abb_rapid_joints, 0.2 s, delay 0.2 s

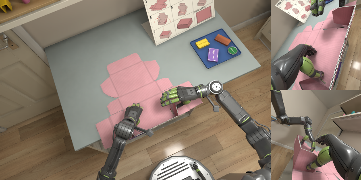R joints 18 28 -16 91 112 -66 -70, 451 -82 932, 8 76 -64, 20 62 76, 94, tips 16 -9 124, 21 99 125, 4 100 125, -12 100 122, -28 100 105. L joints 33 29 -42 108 39 -74 10, 477 85 867, 1 0 -100, -78 62 -1, 77, tips 15 0 124, 21 -93 125, 4 -92 125, -12 -93 122, -28 -95 107. Torso joints 439. Base. Camera 215 116 1867, 38 -8 -92, -40 -91 -9
T_ROB_R: MoveAbsJ [18.1,27.5,-15.5,91.3,112.3,-65.8,-69.9], vmax, fine, tool0;
T_ROB_R: g_MoveTo 94.2;
T_ROB_R: Set_thumb [16.3,-9.3,123.7];
T_ROB_R: Set_index [20.8,99.4,125.4];
T_ROB_R: Set_middle [4.1,100.3,125.1];
T_ROB_R: Set_ring [-12.5,99.6,121.7];
T_ROB_R: Set_little [-28.1,100.2,104.5];
T_ROB_L: MoveAbsJ [33.4,29.1,-41.7,107.7,39.0,-74.0,9.6], vmax, fine, tool0;
T_ROB_L: g_MoveTo 77.1;
T_ROB_L: Set_thumb [15.0,-0.2,124.3];
T_ROB_L: Set_index [21.5,-92.9,125.3];
T_ROB_L: Set_middle [4.4,-91.6,124.9];
T_ROB_L: Set_ring [-12.2,-93.3,121.7];
T_ROB_L: Set_little [-27.9,-94.7,107.1];
Set_torso [439.1];
Set_base [0.0,0.0,0.0];

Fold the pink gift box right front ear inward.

T_ROB_R: MoveAbsJ [27.3,22.7,-24.5,83.0,110.3,-72.5,-65.2], vmax, fine, tool0;
T_ROB_R: g_MoveTo 79.9;
T_ROB_R: Set_thumb [14.7,1.9,125.5];
T_ROB_R: Set_index [20.8,95.5,126.4];
T_ROB_R: Set_middle [4.1,97.0,125.1];
T_ROB_R: Set_ring [-12.4,94.1,121.6];
T_ROB_R: Set_little [-28.1,94.7,107.2];
T_ROB_L: MoveAbsJ [32.1,29.1,-42.2,106.2,38.7,-72.0,8.6], vmax, fine, tool0;
T_ROB_L: g_MoveTo 76.3;
T_ROB_L: Set_thumb [16.0,-6.3,125.3];
T_ROB_L: Set_index [21.5,-92.7,125.4];
T_ROB_L: Set_middle [3.3,-101.6,126.9];
T_ROB_L: Set_ring [-12.3,-94.0,121.7];
T_ROB_L: Set_little [-27.9,-94.7,107.2];
